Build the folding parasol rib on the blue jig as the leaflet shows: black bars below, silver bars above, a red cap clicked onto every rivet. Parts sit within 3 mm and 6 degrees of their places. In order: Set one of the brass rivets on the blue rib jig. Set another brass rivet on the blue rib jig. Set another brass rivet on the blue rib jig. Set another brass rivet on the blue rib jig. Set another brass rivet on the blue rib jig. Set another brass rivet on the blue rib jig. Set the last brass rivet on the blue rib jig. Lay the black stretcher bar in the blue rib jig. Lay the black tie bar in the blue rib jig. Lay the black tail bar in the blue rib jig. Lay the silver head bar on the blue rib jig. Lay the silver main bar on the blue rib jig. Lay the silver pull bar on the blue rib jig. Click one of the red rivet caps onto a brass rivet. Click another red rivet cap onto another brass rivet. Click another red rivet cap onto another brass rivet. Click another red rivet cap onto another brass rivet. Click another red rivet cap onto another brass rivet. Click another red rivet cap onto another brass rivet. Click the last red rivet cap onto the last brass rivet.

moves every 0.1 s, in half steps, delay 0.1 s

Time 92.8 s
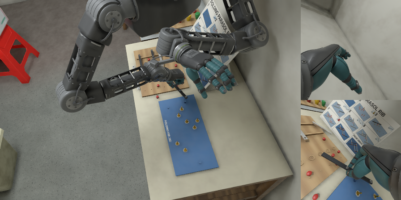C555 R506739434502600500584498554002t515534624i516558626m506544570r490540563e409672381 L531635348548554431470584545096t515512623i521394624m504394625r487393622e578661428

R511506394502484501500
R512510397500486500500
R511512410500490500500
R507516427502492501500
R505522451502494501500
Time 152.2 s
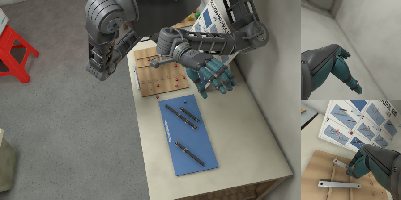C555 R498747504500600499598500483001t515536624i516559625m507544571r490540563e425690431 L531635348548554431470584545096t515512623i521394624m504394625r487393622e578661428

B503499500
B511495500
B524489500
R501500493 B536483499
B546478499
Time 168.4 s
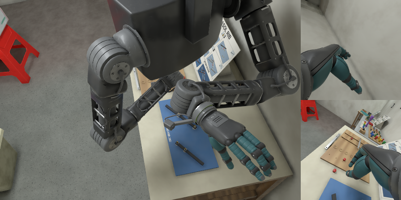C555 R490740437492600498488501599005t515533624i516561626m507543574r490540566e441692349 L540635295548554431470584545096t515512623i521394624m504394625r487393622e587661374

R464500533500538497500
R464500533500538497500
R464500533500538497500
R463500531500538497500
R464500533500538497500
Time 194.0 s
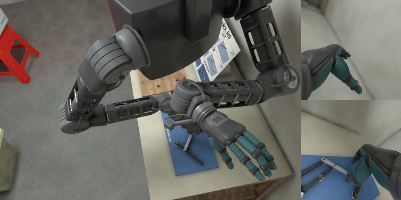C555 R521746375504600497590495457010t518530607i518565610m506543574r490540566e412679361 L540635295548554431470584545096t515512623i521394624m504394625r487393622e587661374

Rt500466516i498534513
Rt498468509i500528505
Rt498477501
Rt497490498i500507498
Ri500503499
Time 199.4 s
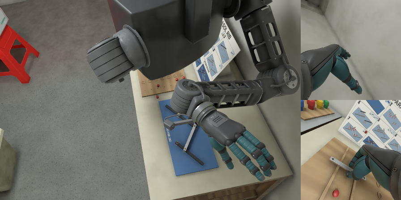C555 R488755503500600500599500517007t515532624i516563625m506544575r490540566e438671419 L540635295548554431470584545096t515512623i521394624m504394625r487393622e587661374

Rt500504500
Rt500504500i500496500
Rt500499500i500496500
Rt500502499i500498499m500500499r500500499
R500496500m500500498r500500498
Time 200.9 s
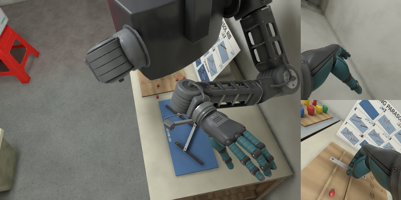C555 R488747503500600500599500517001t515536624i516560625m506544571r490540563e432669418 L540635295548554431470584545096t515512623i521394624m504394625r487393622e587661374

R502486491
R504470480
R508468454500502500500
R511474428498506499500
R515482408498508499500
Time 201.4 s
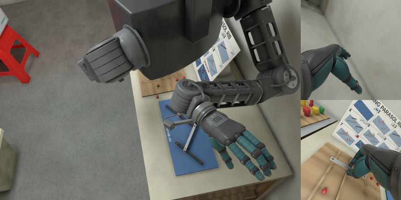C555 R489741496500600500599500516001t515536624i516560625m506544571r490540563e427669415 L540635295548554431470584545096t515512623i521394624m504394625r487393622e587661374

R517488399500510500500
R519494395501512498500
R519498395500514497500
R519500395498516499500
R519500395498518499500
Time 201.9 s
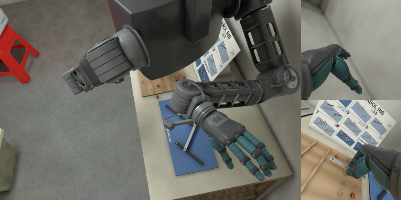C555 R494739469501600501600499505001t515536624i516560625m506544571r490540563e414670400 L540635295548554431470584545096t515512623i521394624m504394625r487393622e587661374

R519502395498520499500
R519502395498522499500
R519500395498522499500
R519500395498522499500t501503499
R519500395498522499500
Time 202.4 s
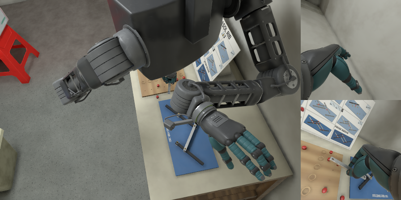C555 R499739440502600500599498486001t515536624i516560625m506544571r490540563e407670387 L540635295548554431470584545096t515512623i521394624m504394625r487393622e587661374

R519500395498524499500
R517500396498522499500e491502458
R517502396498520499500
R520502393498518499500
R519502395498516499500
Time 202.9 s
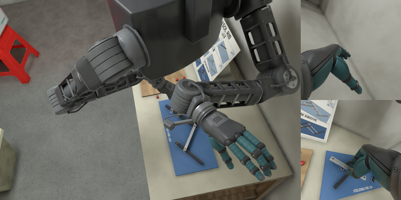C555 R505739412503600499594497466001t515536624i516560625m506544571r490540563e404670376 L540635295548554431470584545096t515512623i521394624m504394625r487393622e587661374

R517506396498514499500
R516510401500512500500
R516512414500510500500e504508456
R514516431498508499500
R509522452
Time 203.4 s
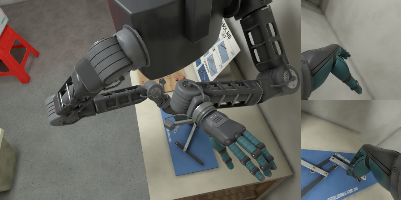C555 R510741386503600499590497456001t515536624i516560625m506544571r490540563e403671365 L540635295548554431470584545096t515512623i521394624m504394625r487393622e587661374

R505524473500502500500
R502522486500502500500
R500520497
R499516502
R500510500
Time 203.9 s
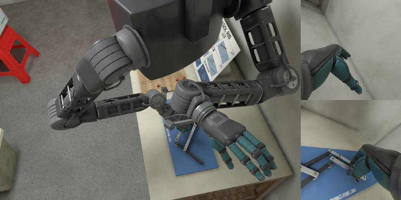C555 R511747380503600498589496454001t515536624i516560625m506544571r490540563e405672362 L540635295548554431470584545096t515512623i521394624m504394625r487393622e587661374

R500506500
hold
hold
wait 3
R500502500500498500500
R500506503500494500500
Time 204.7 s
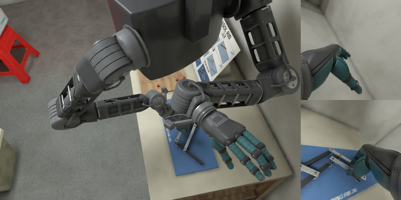C555 R511748380503600498589496454001t515536624i516560625m506544571r490540563e405673362 L540635295548554431470584545096t515512623i521394624m504394625r487393622e587661374

R499506502
R500506500
R501506498
R501504498
R501504498
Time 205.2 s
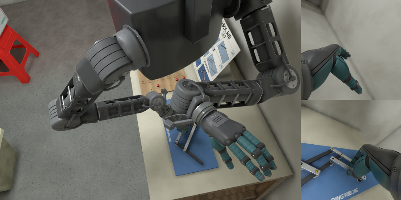C555 R511750381503600498590496456001t515536624i516560625m506544571r490540563e406673362 L540635295548554431470584545096t515512623i521394624m504394625r487393622e587661374

R500504497
R501506498
R500508500
hold
R499502502
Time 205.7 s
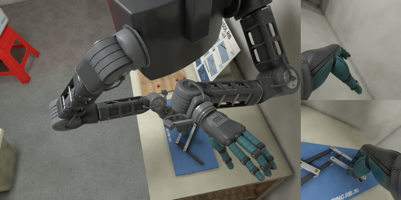C555 R511751380503600499590496456001t515536624i516560625m506544571r490540563e406674362 L540635295548554431470584545096t515512623i521394624m504394625r487393622e587661374

hold
hold
hold
hold
R500504500
R500508500
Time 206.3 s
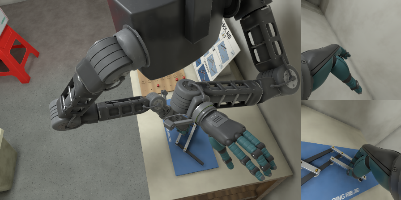C555 R511752381504600499590496456001t515536624i516560625m506544571r490540563e406674362 L540635295548554431470584545096t515512623i521394624m504394625r487393622e587661374

R500508500
R500506500t500502500
R500504500t500501500i500499500
Rt500499500i500501500
Rt500497500i500503500
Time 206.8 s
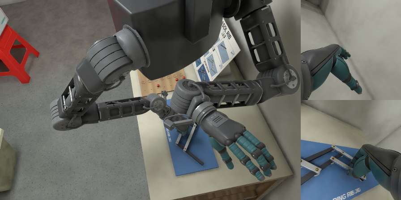C555 R511753381504600498590496456002t515535624i516560626m506544571r490540563e406674362 L540635295548554431470584545096t515512623i521394624m504394625r487393622e587661374

Rt500495500i499505500
hold
Rt500496500m500500501r500500501
Ri500501500m500500502r500500502
hold
Rm500500502r500500502
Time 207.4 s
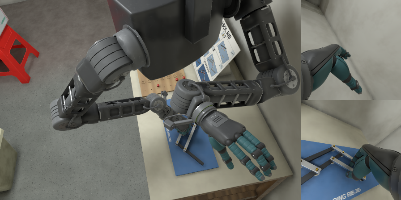C555 R511753381503600498590496456010t515529624i515565626m507544572r490540565e406674362 L540635295548554431470584545096t515512623i521394624m504394625r487393622e587661374

R500498500
R500490500t500499500
R500482500
R500476500
R500472500
R501476498
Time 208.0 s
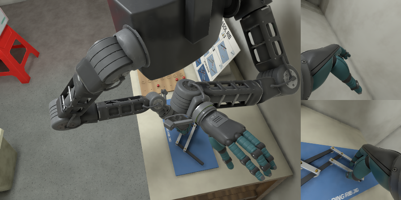C555 R511750381503600499590496456011t515528624i515565626m507544574r490540566e405673362 L540635295548554431470584545096t515512623i521394624m504394625r487393622e587661374

R501484498
R500492500
hold
hold
hold
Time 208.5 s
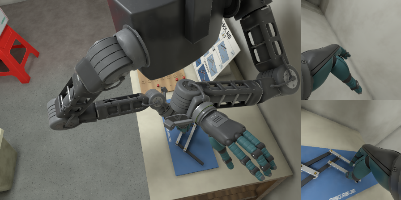C555 R511746380503600498590496456011t515528624i515565626m507544574r490540566e405672362 L540635295548554431470584545096t515512623i521394624m504394625r487393622e587661374

R495488509500496500500t500499500i500501500
R489476522500492500500
R477474543502486501500i500501500e485484493
R467478564500478503500e484482494
R458486580499472502500
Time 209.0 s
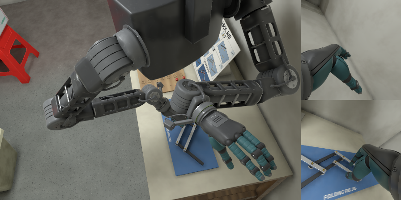C555 R507742387503600499593497464013t514527624i515566626m507544574r490540566e403670361 L540635295548554431470584545096t515512623i521394624m504394625r487393622e587661374

R455492590502466501500
R452496593502464501500
R453498592500464503500
R452500593500466503500
R454504595502468501500e497496510
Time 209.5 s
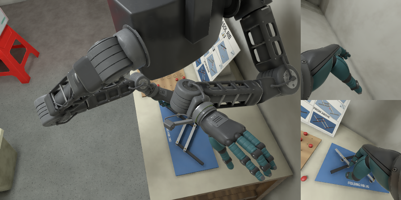C555 R494740411501600499600499495013t514527624i515566626m507544574r490540566e398665362 L540635295548554431470584545096t515512623i521394624m504394625r487393622e587661374

R453510592502470501500e501502514
R457518584502476501500e503504521
R466528565502484501500e506506524
R478536544500490500500e510510519
R490538521
